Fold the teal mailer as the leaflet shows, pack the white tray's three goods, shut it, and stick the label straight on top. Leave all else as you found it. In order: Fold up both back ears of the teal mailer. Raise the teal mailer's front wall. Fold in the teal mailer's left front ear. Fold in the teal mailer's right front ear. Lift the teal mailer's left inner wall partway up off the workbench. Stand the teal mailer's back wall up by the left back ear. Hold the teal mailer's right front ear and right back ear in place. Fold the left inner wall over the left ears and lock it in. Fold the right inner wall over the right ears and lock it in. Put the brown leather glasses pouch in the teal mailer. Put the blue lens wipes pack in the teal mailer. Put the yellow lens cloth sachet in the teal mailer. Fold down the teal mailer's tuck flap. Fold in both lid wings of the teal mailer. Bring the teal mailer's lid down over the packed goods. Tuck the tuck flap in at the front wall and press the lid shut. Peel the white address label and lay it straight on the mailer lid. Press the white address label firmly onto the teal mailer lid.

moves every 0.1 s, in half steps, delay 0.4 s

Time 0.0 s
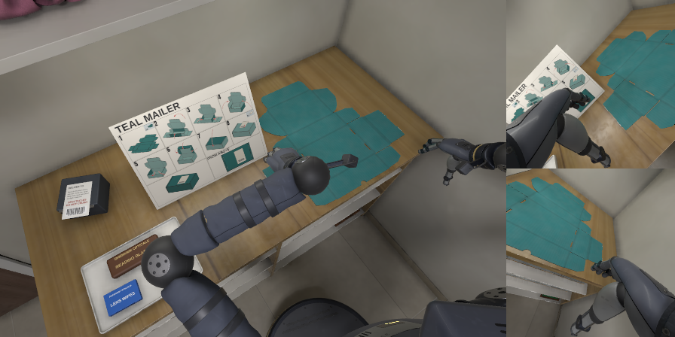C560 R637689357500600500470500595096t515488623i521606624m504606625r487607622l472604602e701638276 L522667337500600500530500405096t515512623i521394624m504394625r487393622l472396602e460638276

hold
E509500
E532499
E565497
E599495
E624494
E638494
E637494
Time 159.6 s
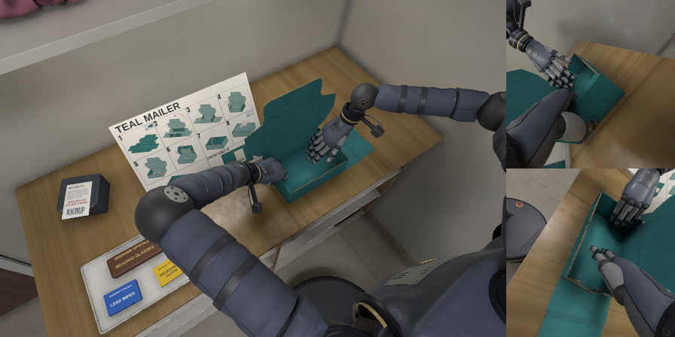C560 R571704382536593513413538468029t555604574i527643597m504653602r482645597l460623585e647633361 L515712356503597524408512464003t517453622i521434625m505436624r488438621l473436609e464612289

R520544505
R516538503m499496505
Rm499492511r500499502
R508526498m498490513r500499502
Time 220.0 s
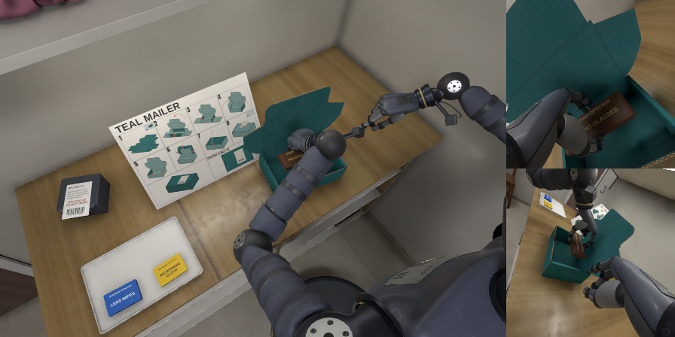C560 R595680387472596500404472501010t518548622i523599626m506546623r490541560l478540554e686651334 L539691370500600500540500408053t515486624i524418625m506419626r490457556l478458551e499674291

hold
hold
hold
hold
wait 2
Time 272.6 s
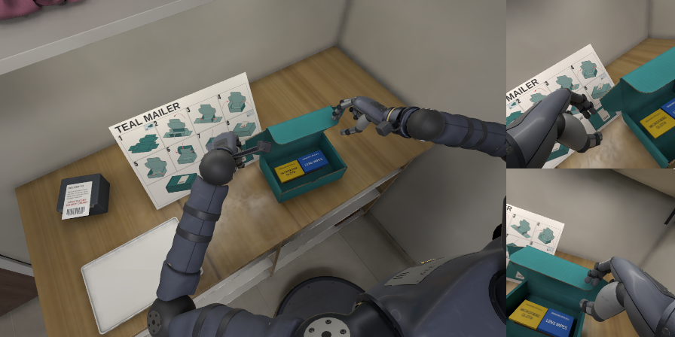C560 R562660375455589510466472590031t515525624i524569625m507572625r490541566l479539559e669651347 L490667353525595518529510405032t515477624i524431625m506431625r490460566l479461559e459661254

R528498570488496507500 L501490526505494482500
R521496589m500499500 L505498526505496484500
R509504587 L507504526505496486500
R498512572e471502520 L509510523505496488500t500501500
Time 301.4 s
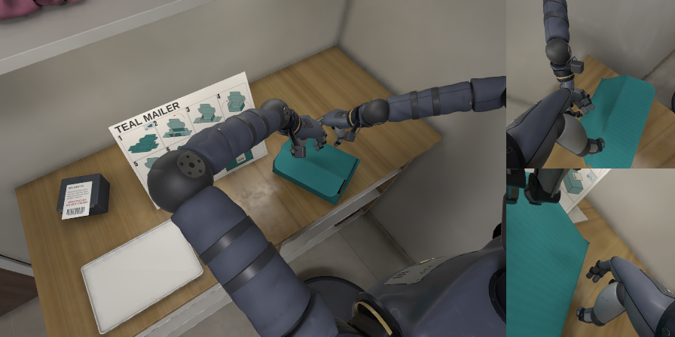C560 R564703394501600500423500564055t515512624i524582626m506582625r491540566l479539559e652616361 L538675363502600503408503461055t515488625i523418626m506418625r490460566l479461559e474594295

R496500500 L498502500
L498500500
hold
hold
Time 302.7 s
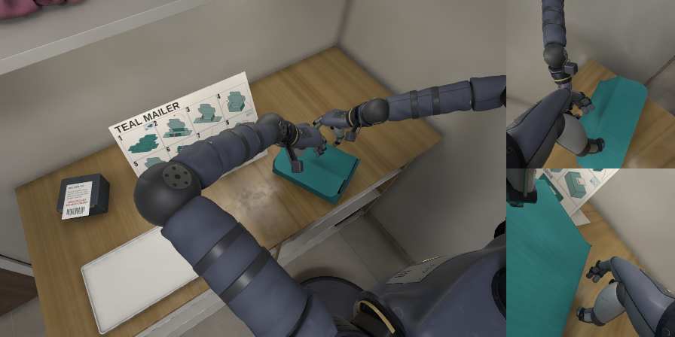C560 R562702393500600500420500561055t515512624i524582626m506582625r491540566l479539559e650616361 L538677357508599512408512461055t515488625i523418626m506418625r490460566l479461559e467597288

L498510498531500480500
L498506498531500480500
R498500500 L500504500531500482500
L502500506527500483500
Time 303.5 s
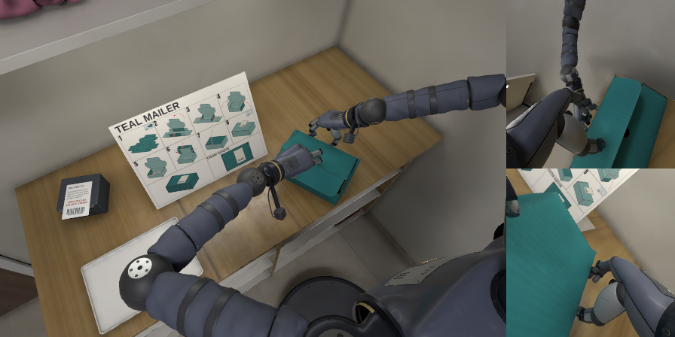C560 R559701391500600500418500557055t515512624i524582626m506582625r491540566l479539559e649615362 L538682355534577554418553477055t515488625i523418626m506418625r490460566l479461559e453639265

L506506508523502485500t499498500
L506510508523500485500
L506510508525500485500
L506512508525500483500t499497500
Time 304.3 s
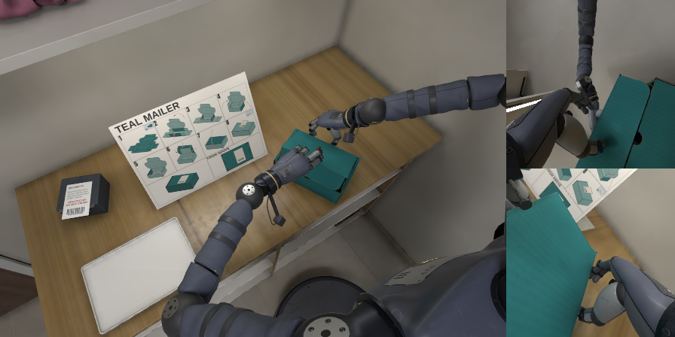C560 R559701392500600500418500557055t515512624i523582625m506582625r491540566l479539559e649615362 L540681359546549574430571496057t516490624i523418626m506418625r490460566l479461559e466669254

Ri502499500
hold
Ri503499500 L506500504498502500500t500501500
L506502502490502505500
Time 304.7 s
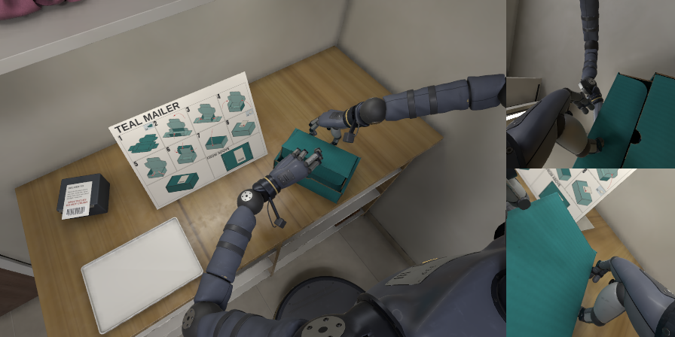C560 R559701392500600500418500557056t515512624i523583626m506582625r491540566l479539559e649615362 L540682360548538579435576503054t514487624i523418626m506418625r490460566l479461559e473678251

L506504502479500513500
L506508504471500516500t501501500
L506510504469500518500
L506512504467502518500
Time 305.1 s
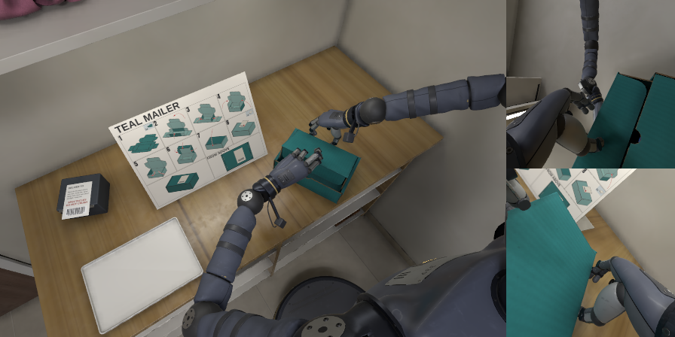C560 R559701392500600500418500557056t515512624i523582626m506582625r491540566l479539559e649615362 L540682360548539579435576503054t514487625i523418626m506418625r490460566l479461559e473677251

L504512506467502518500
L504512506469500518500
Ri501499500 L504514504469500518500
L506514504467500518500
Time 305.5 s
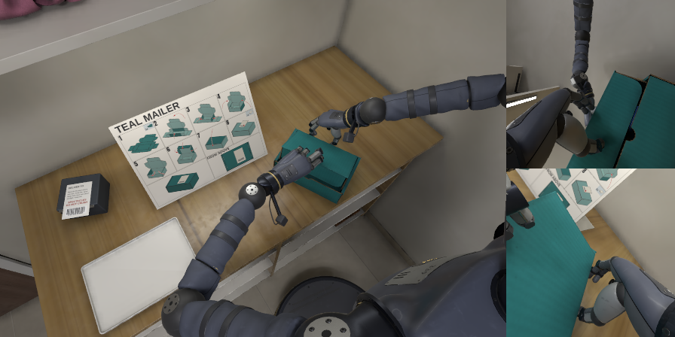C560 R559701392500600500418500557055t515512624i524582626m506582625r491540566l479539559e649615362 L541684360542558570426567489056t515489625i523418626m506418625r490460566l479461559e463664257

Ri500499500 L504514506467500518500
L500514500471502518500t499496499i501501500
L496514494475502517500
R500500496500498500500 L495514490481500513500
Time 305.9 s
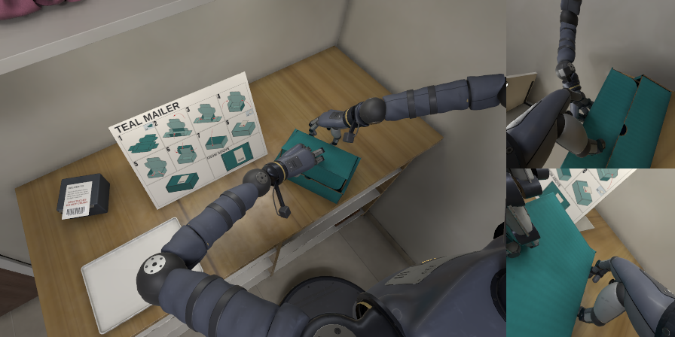C560 R559701392500600500418500557055t515512624i525582626m506582625r491540566l479539559e649615362 L541688360533578553418552475057t516490625i523418626m506418625r490460566l479461559e457641271

L495514490485500509500t499500500i500503500
Ri500499499 L496518492492500506500t500501501
Ri499500500 L496522494494500504500
Ri499501500 L498524496i500504500
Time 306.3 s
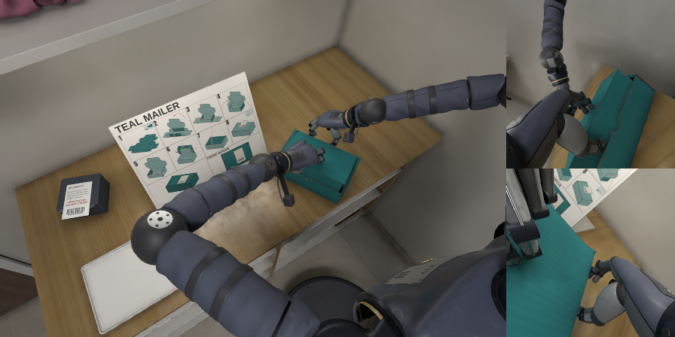C560 R559701392500600500418500557055t515512624i524582626m506582625r491540566l479539559e648615362 L541691360522591535413534466056t515488624i524417626m506418625r490460566l479461559e460621284

L498520498
L500516498i501504500
L500514498
L500512500i501505499
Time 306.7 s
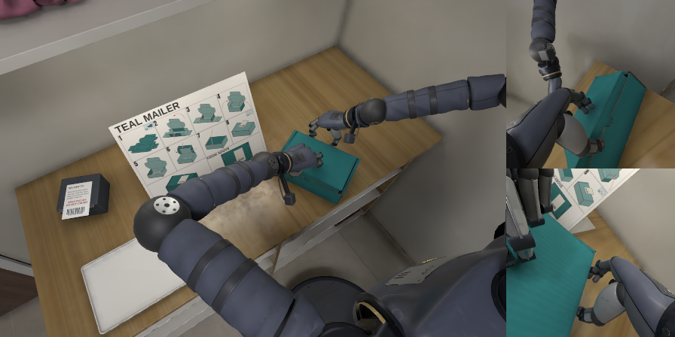C560 R559701391500600500417500556055t515512624i524581625m506582625r491540566l479539559e649615362 L540695358518594528411528463056t515488625i524416626m506418625r490460566l479461559e462617287

L500510500
hold
Li500504500
hold
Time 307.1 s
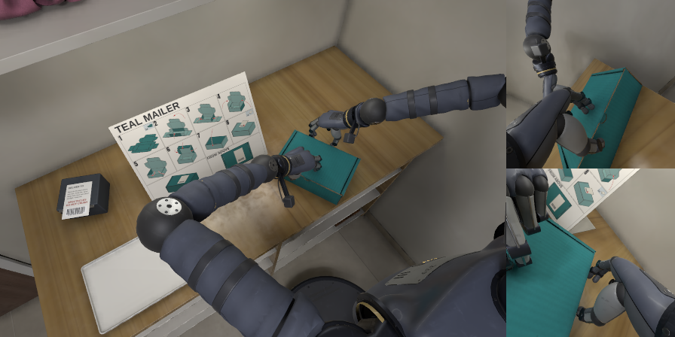C560 R559701391500600500417500556055t515512624i524582625m506582625r491540566l479539559e649615362 L539698357518594528411527463056t515488625i524417626m506418625r490460566l479461559e462619287

Li499505501
R500494502t500496500i500504500m500504500 L500504500t500497500i500507501m500504500
R506466504t500488500i500513500m500513500 L496474498t500489500i500513501m500512500
R512434507500500502500t500484500i500516500m500516500e518456493 L488442497t500489500i500512500m500512500
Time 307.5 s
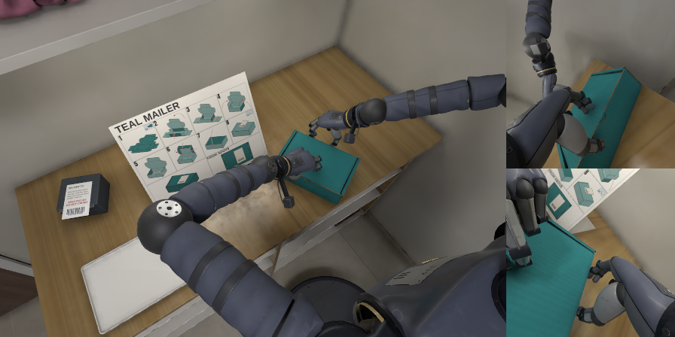C560 R559701391500600500417500556055t515512624i524582625m506582625r491540566l479539559e649615362 L540699357518594528412528463056t515488625i524417625m506418625r490460566l479461559e462620287

R516422497504498506500e539454486 L464436490504492502500t500489500i500512500m500512500
R519426483507494512500e553470481 L437452479508482500500t500496500m500506500
R522434471511490521500 L415468471508476498500t500496500i500504500m500504500
R520442463513488527500 L404478469508476498500t500497499i500503499m500502499
R522448459514488529500 L400482469508476500500t500490497i499505498m500505498r500500498l500500499
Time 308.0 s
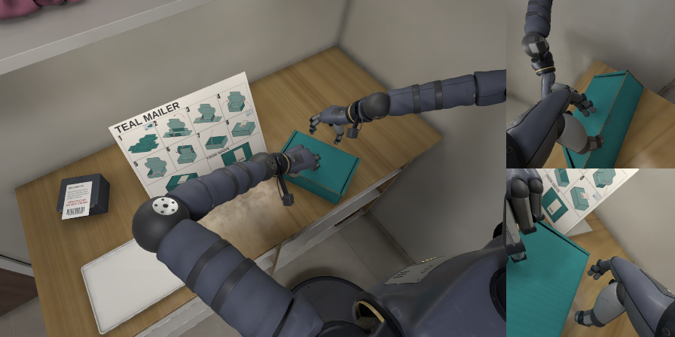C560 R560694392499600500417499556076t515502625i524593626m506593626r491540566l479539559e651610361 L538693357518594527411527463038t515480625i524428626m506427626r490460566l479461559e461615286

R524448459514486531500 L401482471508474500500t500498500i500499500m501500500r500500501l501500500
R526448457514486531500 L401482471508474498500i500498501m500499501r500500501
R524450457514488531500 L402482469508476498500i500497501m500498501r500500501l500500501
R522450457514488531500 L402482469508474500500
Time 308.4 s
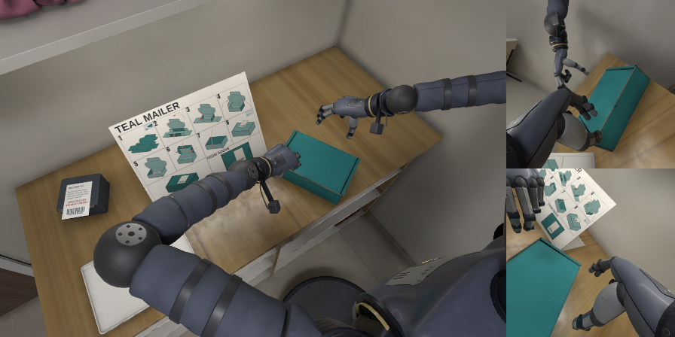C560 R564679387485599507415483550088t515495624i524598625m506598625r491540566l479539559e666608356 L521685352513593536418530451025t515474625i524435626m506434625r490460566l479461559e453608270

R522450459514486529500 L401482471508474500500
R522450459514486529500 L401484471510474499500
R520454463512488529500 L401484471510474499500e501530410
R513472477507492518500 L399482471508476500500e506528418
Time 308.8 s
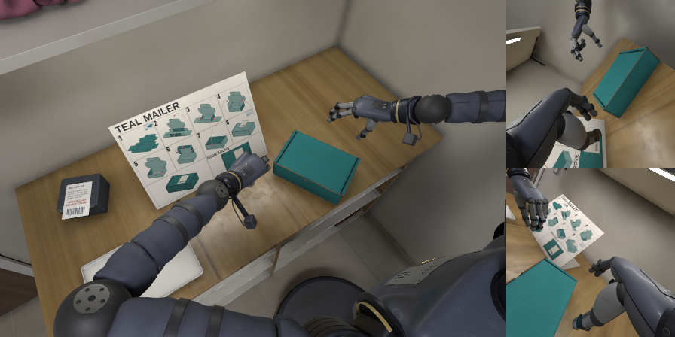C560 R568667378462591516418459539088t515495624i524598625m506598625r491540566l479539559e683614346 L499681346506590543429535438023t515472625i524434626m506434625r490460566l479461559e447609248

L399482471508476500500
L399484471508474498500
R498502502 L399484473508474498500
R500500500 L401484471508474498500
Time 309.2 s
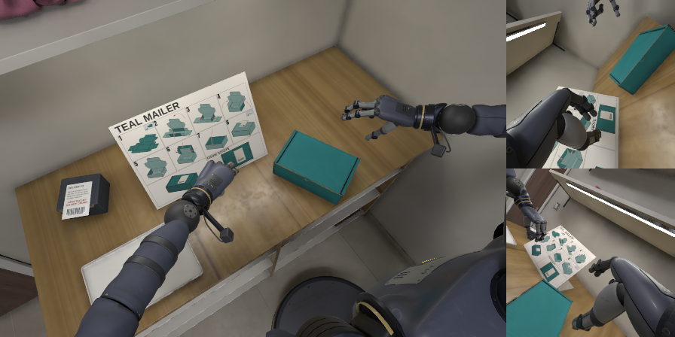C560 R572656369441578520426438525088t515495624i524598625m506598625r491540566l479539559e695620334 L477677339498586550443540428023t515472625i523434625m506434625r490460566l478461560e446613228

L403482471508474500500
L403482471510474501500
L401482471510474499500
L399482473508474498500
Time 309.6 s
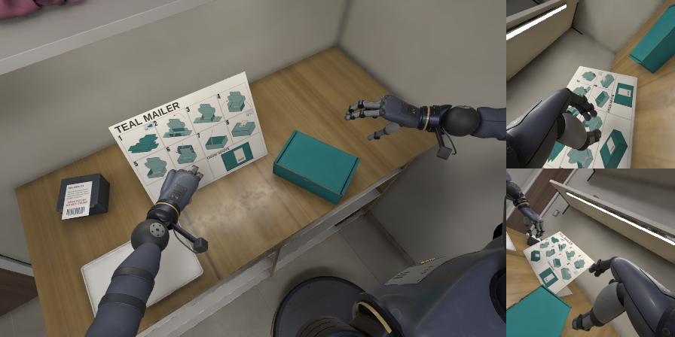C560 R573655369439576520427436524088t515495624i524598625m506598625r491540566l479539559e696621333 L455673333489583554458545422023t515472625i523434625m506434625r490460566l478461560e449618214

L401482473508474500500
L401484471510474501500
L403482471510474501500
L403482471508474498500
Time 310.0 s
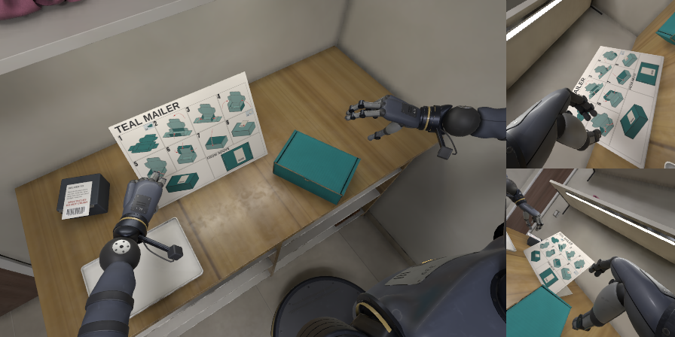C560 R573655368439576520427436524088t515495624i524598625m506598625r491540566l479539559e696621333 L433669326478580557474551418023t515472625i523434625m506434625r490460566l478461560e452620206

L401482473508474498500
L401482473508474500500e493496512
L401482473508474500500e493490514
L403482471508474498500e491490518
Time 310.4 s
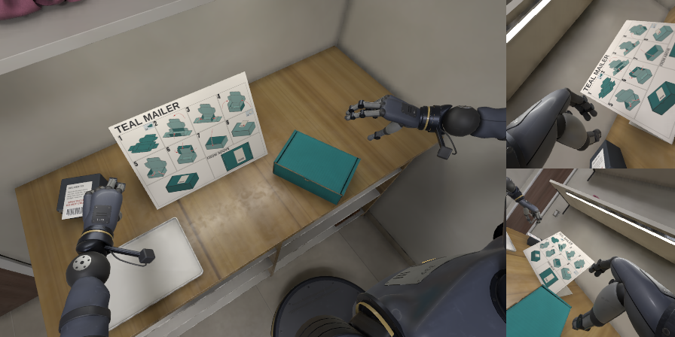C560 R573655368439576520427436524088t515495624i524598625m506598625r491540566l479539559e696621333 L411664320468576557490557418023t515472625i523434625m506434625r490460566l478461560e453622203

L409482473510476499500
L445488483506484500500
L482492495
L500498500
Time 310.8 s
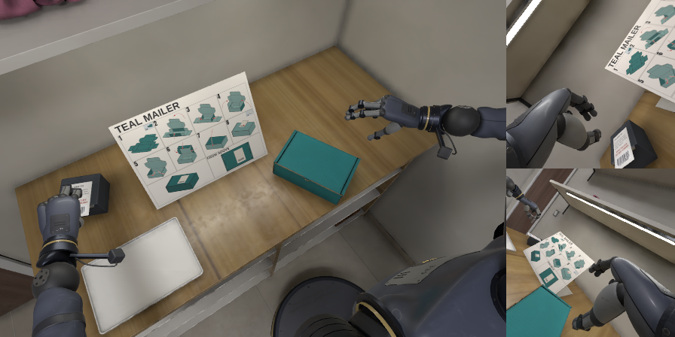C560 R573655368439576520427436524088t515495624i524598625m506598625r491540566l479539559e696621333 L389661314458573554506562421023t515472625i523434625m506434625r490460566l478461560e452621205

L502498500
hold
hold
R502500500 L502500500
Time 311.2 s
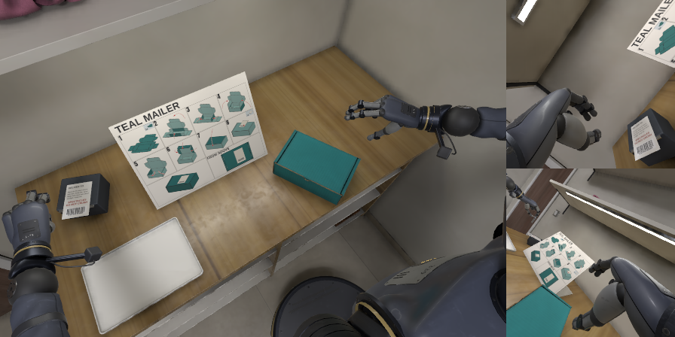C560 R573655369439577520427436524088t515495624i524598625m506598625r491540566l479539559e696621333 L376658310452571552515565425023t515472625i523434625m506434625r490460566l478461560e451619208

hold
hold
hold
hold
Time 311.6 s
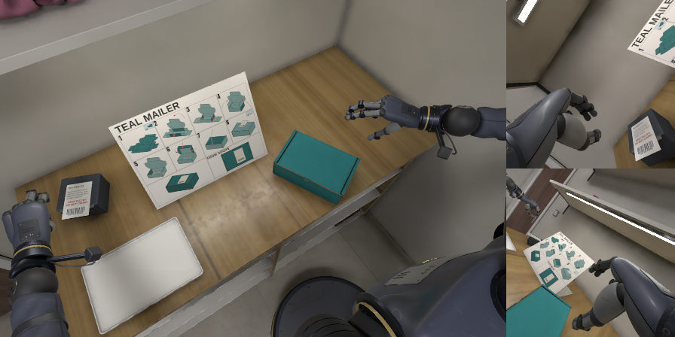C560 R573655368439576520427436524088t515495624i524598625m506598625r491540566l479539559e696621333 L376658310452571552515565425023t515472625i523434625m506434625r490460566l478461560e451619208

L500502498
R500508500e500508500 L500510498e500510500
R502522500e500524500 L502524500e500524500
R500538500e500538500 L500538502e500536502
R500550500e500548500 L500550502e498540504
R500554500e500550500 L500552500e498540504
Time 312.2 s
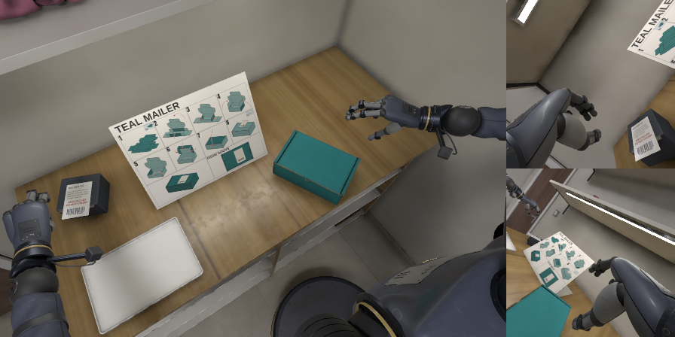C560 R573655369439576520427436524088t515495624i524598625m506598625r491540566l479539559e696621333 L377658310452571552515565425023t515472625i523434625m506434625r490460566l478461560e451619208

R500544500e500544500 L500544500e500540502
R500538500e500540500 L500538500e500540500
R500538500e500540500 L502538500e500540500
R500538500e500538500 L502538500e500540500
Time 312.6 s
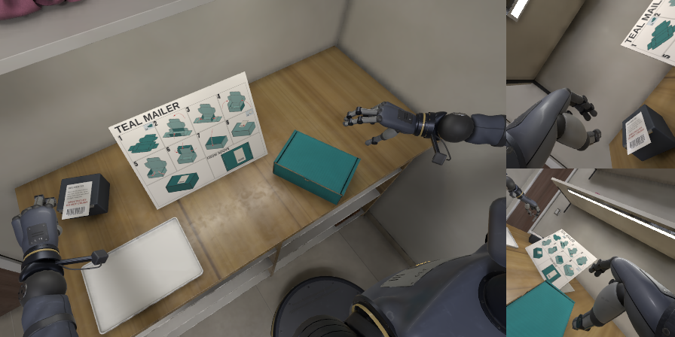C560 R573663368439577520427436524088t515495624i524598625m506598625r491540566l479539559e696628333 L377666310452571552515565425023t515472625i523434625m506434625r490460566l478461560e451626208

R500534500e500536500 L500534500e500540498
R500524500e500528500 L500524500e502540496
hold
L500500500
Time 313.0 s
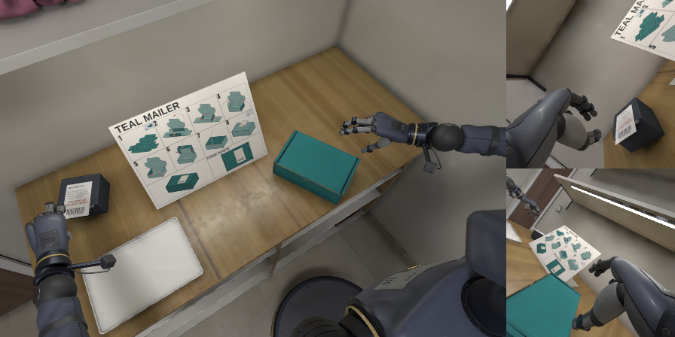C560 R573672369439576520427436524088t515495624i524598625m506598625r491540566l479539559e696638333 L377675310452571552515565425023t515472625i523434625m506434625r490460566l478461560e451635208

hold
hold
hold
L502514502506502500500
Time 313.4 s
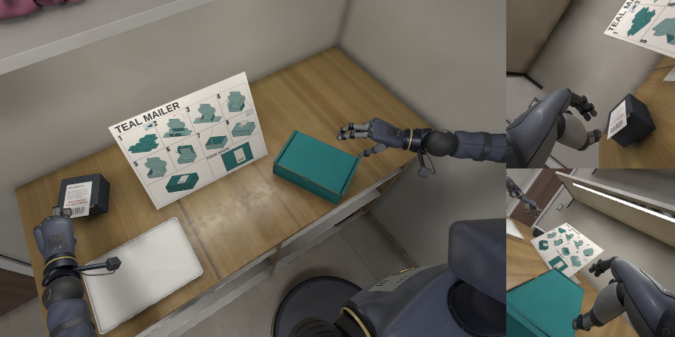C560 R573677369439576520427436524088t515495624i524598625m506598625r491540566l479539559e696643333 L377681310452571552515565425023t515472625i523434625m506434625r490460566l478461560e451642208

L500524504512502503500
L496526504514500503500
L494526506514500503500
L494526506514500505500
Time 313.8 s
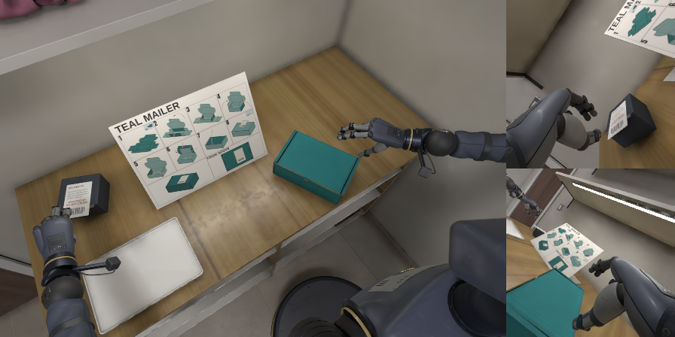C560 R573677369439576520427436524088t515495624i524598625m506598625r491540566l479539559e696643333 L377681310452570552515565426023t515472625i523434625m506434625r490460566l478461560e451642208

Re500500498 L494540508522500505500e487506547
L491556512530500506500
L483556521528498505500e487536587
L478540533522498505500e492548584
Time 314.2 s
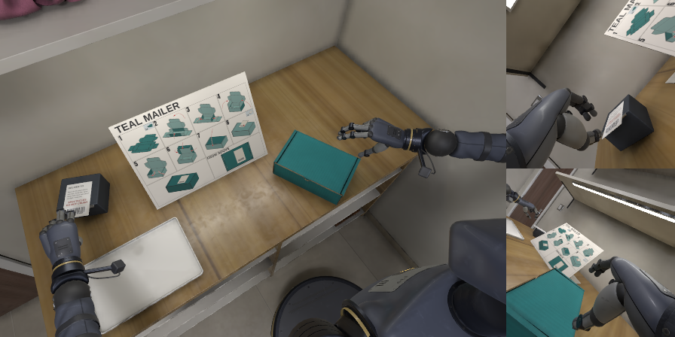C560 R573677369439576520427436524088t515495624i524598625m506598625r491540566l479539559e696643333 L376686312451564560513573433023t515472625i523434625m506434625r490460566l478461560e449641212

L480526535514500503500e500544566
L482508533e502534546
L487500521e503518524
hold
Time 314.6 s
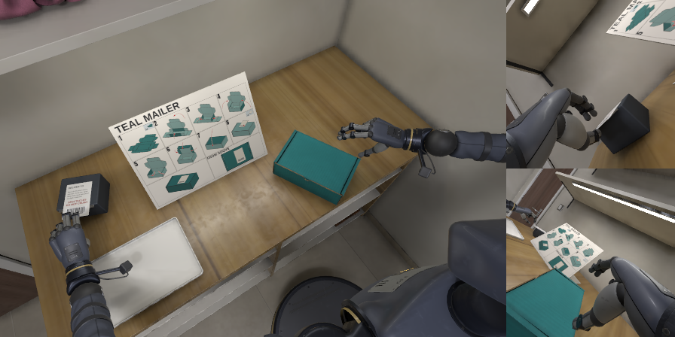C560 R573677369439577520427436524088t515495624i524598625m506598625r491540566l479539559e696643333 L373696316448549570510585448023t515472625i523434625m506434625r490460566l478461560e446644226

hold
hold
hold
hold
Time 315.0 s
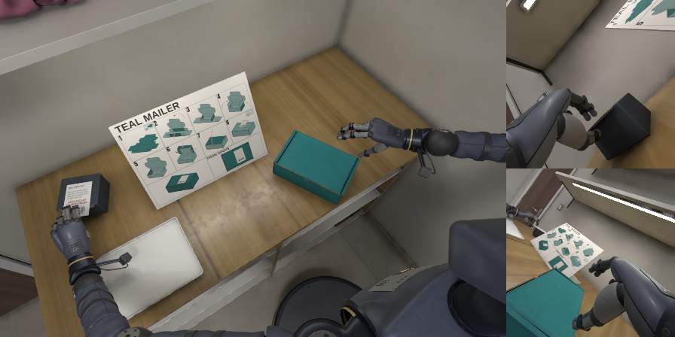C560 R573677369439576520427436524088t515495624i524598625m506598625r491540566l479539559e696643333 L370698322448546572509587452023t515472625i523434625m506434625r490460566l478461560e446652237

Lt500493500i500505500m500505500
hold
Li500505500m500505500
Lt500494500i500506500m500505500
Lt500495500i500505500m500505500
Lt500495500i500506500m500505500
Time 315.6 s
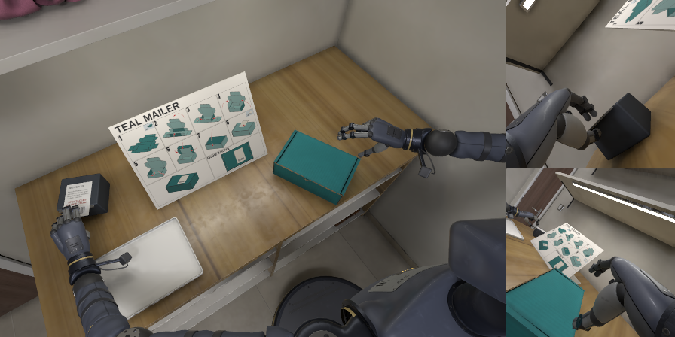C560 R573677369439576520427436524088t515495624i524598625m506598625r491540566l479539559e696643333 L370698322448546572509587451018t515470625i523436626m506436625r490460566l478461560e446652237

Lt500494500i500506500m500505500
Lm500505500
Lt500497499i500503499m500501500
Lt500493497i499505498m500501499r500500499l500500499
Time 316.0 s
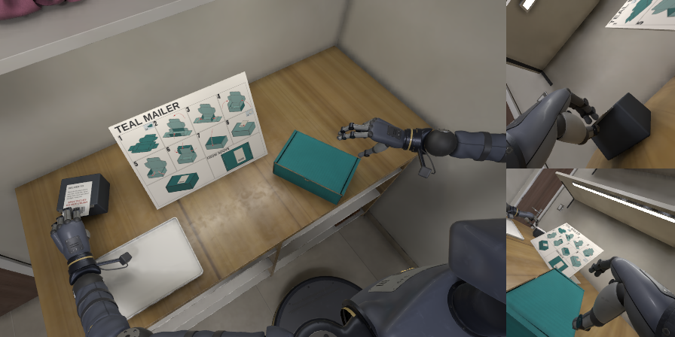C560 R573677369439576520427436524088t515495624i524598625m506598625r491540566l479539559e696643333 L370698322448546572509587451005t515463625i524443626m506443625r490460566l478461560e446652237

Lt501488495i498507497m500503497r500500497l501500497
Lt501487495i498508497m500504497
Lr500500497l501499497
Lt501489496r500500497l501499497
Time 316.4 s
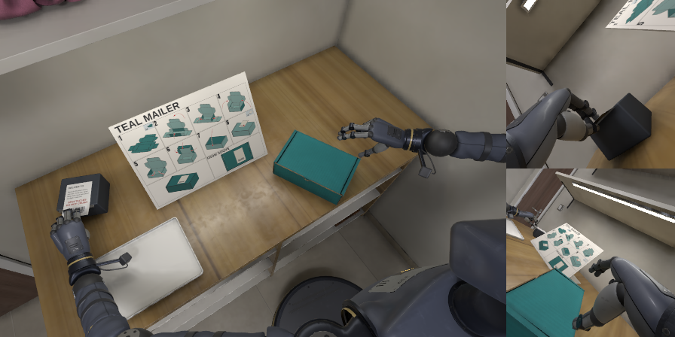C560 R573677369439576520427436524088t515495624i524598625m506598625r491540566l479539559e696643333 L370698321448546572509587452000t515461625i524444627m506446626r490460566l478461560e446652237

Lr500500497
Li498508497r500500497l500500498
Lr500500497l500500498
L500496500l500500498
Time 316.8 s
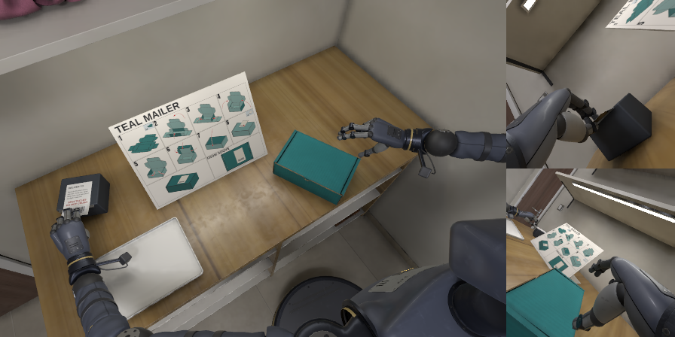C560 R573677369439576520427436524088t515495624i524598625m506598625r491540566l479539559e696643333 L370698322448545572509587452000t515459624i524445626m506447624r490460563l479461556e446652237

L500476502
L500452504t501490497r499499498l500499498
L500432504
L502424502t501492498i499505498
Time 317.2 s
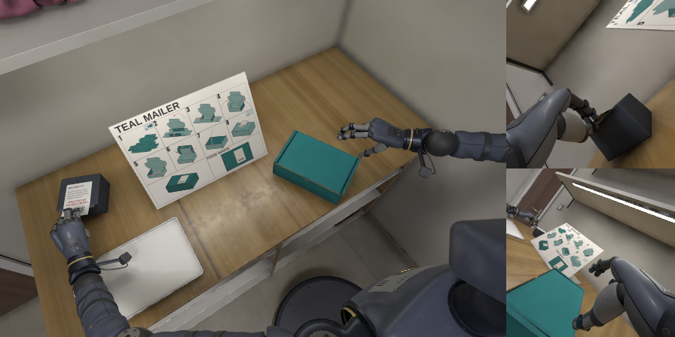C560 R573677369439576520427436524088t515495624i524598625m506598625r491540566l479539559e696643333 L370698322448545572509587452000t515458624i524445626m506447624r491460559l479460554e446652237

L510424497t501495498i499504498m499503499r500498499l500499499
L523438487
L548458468
L571476452r500499500
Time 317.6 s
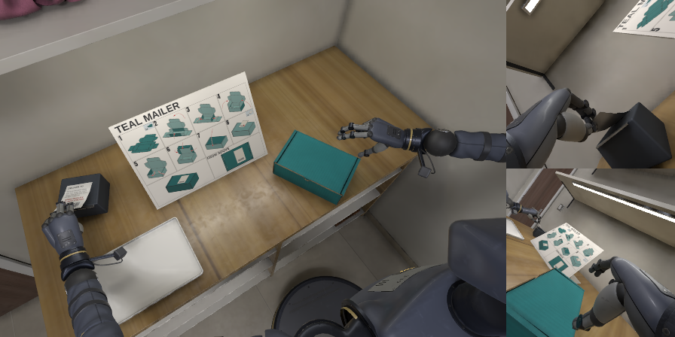C560 R573677369439576520427436524088t515495624i524598625m506598625r491540566l479539559e696643333 L369687323448546572509587451000t515458624i523446625m506446624r490459557l479459551e446647232

L583484442
L587488441t502492498m500504498
L587492445t502491497i499505499e545508410
L587494455t502490497m500505498e544508420
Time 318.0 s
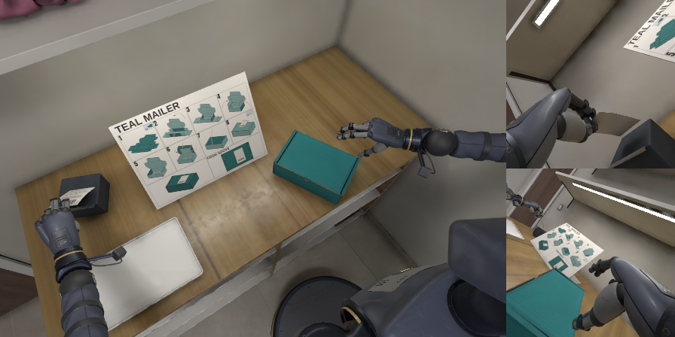C560 R573677369439577520427436524088t515495624i524598625m506598625r491540566l479539559e696643333 L377675318448546572509587451000t515458624i523447625m506446625r490458556l478458551e448642218

L588496465i499506498e541510436
L589498477500502500500r500499499e539506444
L589500489500508500500
L590500501500512500500t501492497i499504498
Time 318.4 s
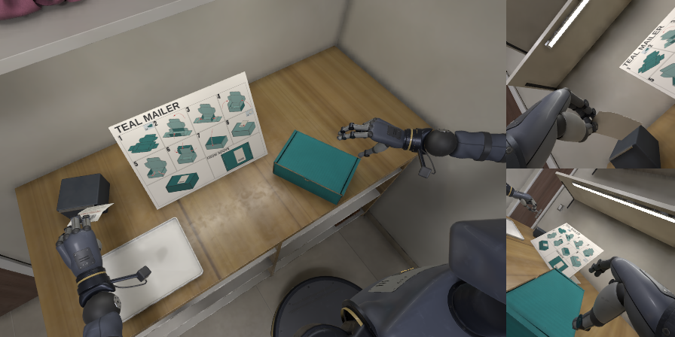C560 R573677369439576520427436524088t515495624i524598625m506598625r491540566l479539559e696643333 L396673306448546572509587451000t515458624i523446626m506446625r490457556l478458551e456643197

L591502515500514500500t501491497i499505498
L591504527500516502500t501494498i499504499m500504498
L592506535500516502500e491500512
L594506541500514502500e485504517
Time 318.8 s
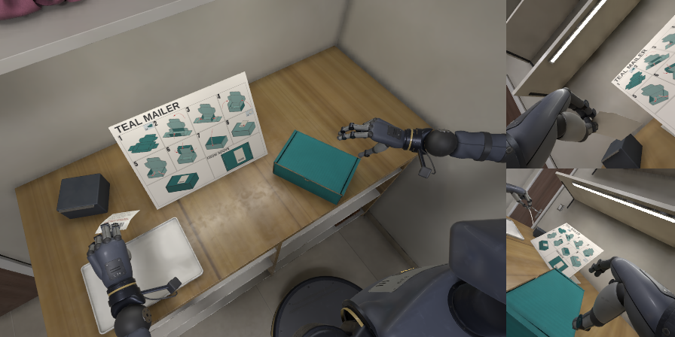C560 R573677369439576520427436524088t515495624i524598625m506598625r491540566l479539559e696643333 L415672302450545574507587451000t515458624i524447625m506446625r490457556l478458551e464644185

L594504543502514502500e479504527
L594504543500516502500
L594504543500516500500
L594506543500516500500
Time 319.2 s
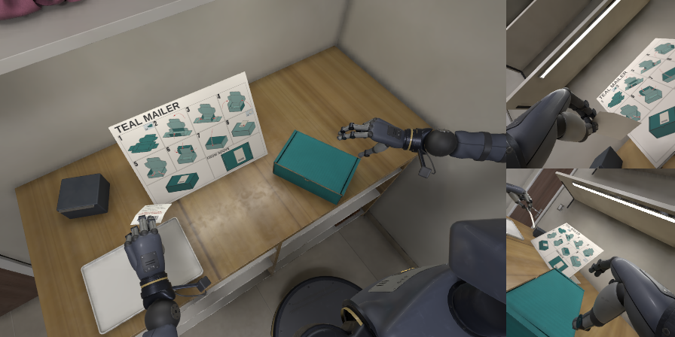C560 R573677369439576520427436524088t515495624i524598625m506598625r491540566l479539559e696643333 L436673308457545579501587451000t515458624i524447626m506447625r490457556l478458551e465643184

L592506541500514502500
L592506541500514502500
L594506541500516502500
L594504543502516502500
